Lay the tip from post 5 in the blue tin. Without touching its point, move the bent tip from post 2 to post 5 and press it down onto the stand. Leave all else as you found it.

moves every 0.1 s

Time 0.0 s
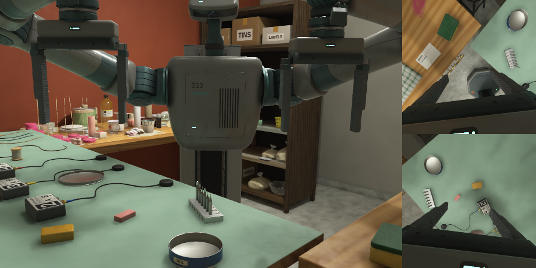C510 R450522406500600500400500496128e388470463 L562528419500600500400500496128e634475462

R500499501500500500491 L500499501
R506502503500499500500
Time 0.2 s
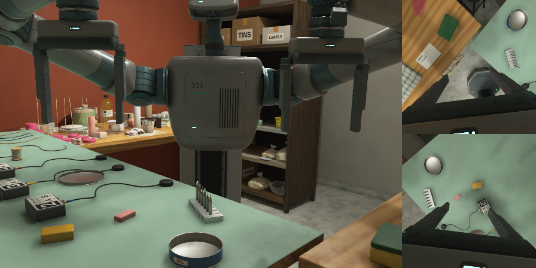C510 R450522406500600500400500496119e388470463 L562528419500600500400500496128e634475462

R516506507500498500485
R529512511500495500500
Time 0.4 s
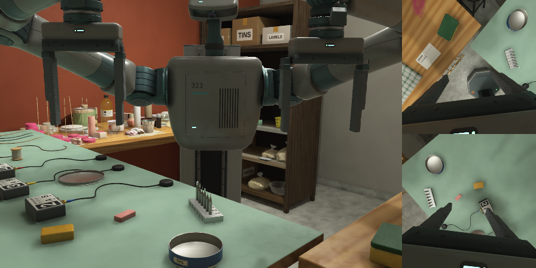C510 R453524407500600500400500495104e389470463 L561528419500600500400500496128e634475462

R541517515500493500483
R550521518500492500500e523501482
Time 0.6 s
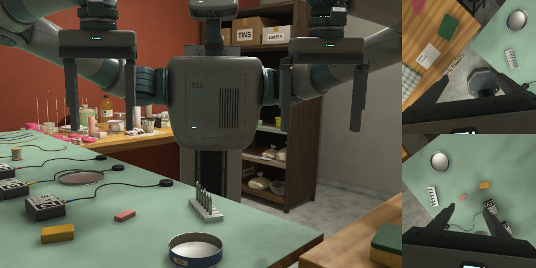C510 R460527410500600500400500490087e391471461 L561528419500600500400500496128e634475462

R555523520500492500483e528500479
R558524521500491500500e531501478
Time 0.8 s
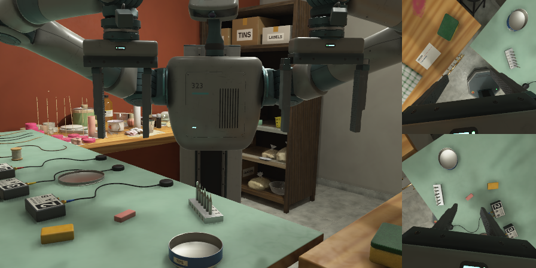C510 R469531413499600500401499486070e395470457 L562528419500600500400500496128e634475462

R558525521500491499483e534503476
R558525521500490499500e537505476
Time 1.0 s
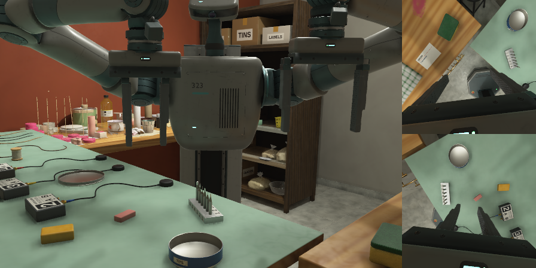C510 R479536416499600500402499480053e401470454 L562528419500600500400500496128e634475462

R558525520500490499487e540505476
R556526520500491499500
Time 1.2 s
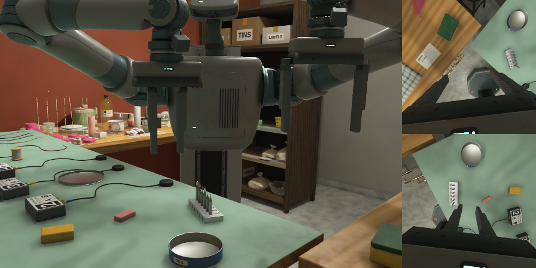C510 R489540419499600500403499474040e408471450 L562528419500600500400500496128e634475462

R552525519500492499500
R541526516500494499500
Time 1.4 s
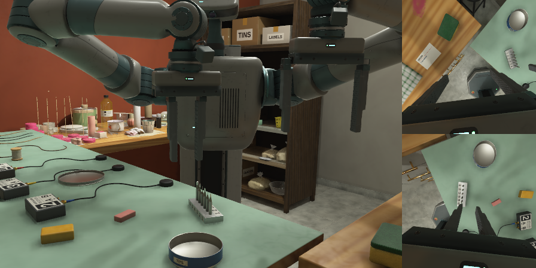C510 R498544422500600500405500470040e414472446 L562528419500600500400500496128e634475462

R526526510500496499500
R512523505
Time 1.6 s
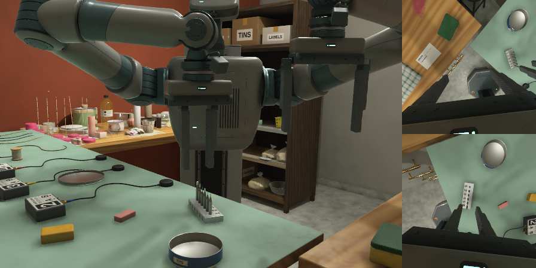C510 R502549424500600500405500468040e419474443 L562528419500600500400500496128e634475462

R504518503500499500497
R501511502500500500497
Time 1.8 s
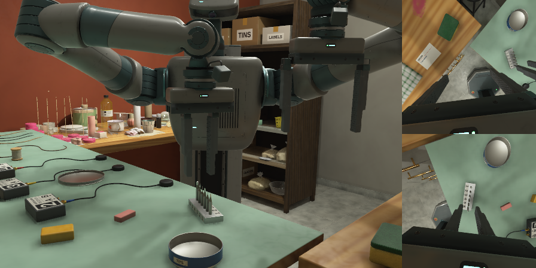C510 R502552424500600500405500468037e420476442 L562528419500600500400500496128e634475462

hold
hold
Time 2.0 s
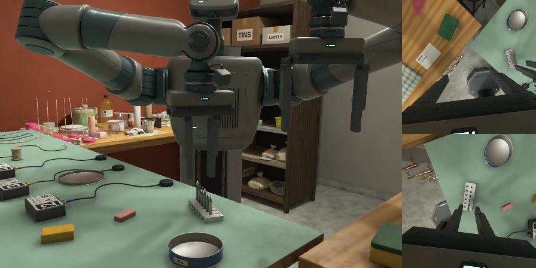C510 R503553424500600500405500468037e420477442 L562528419500600500400500496128e634475462

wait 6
R499499501
R498498502
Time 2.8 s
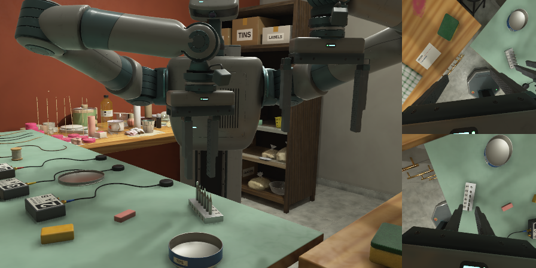C510 R502553424500600500405500468037e420477442 L562528419500600500400500496128e634475462

hold
hold
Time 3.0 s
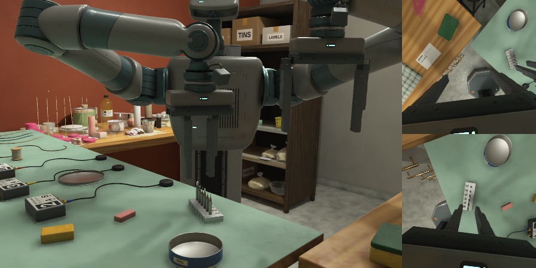C510 R502553424500600500405500468037e420477442 L562528419500600500400500496128e634475462

hold
R500500501500499500490
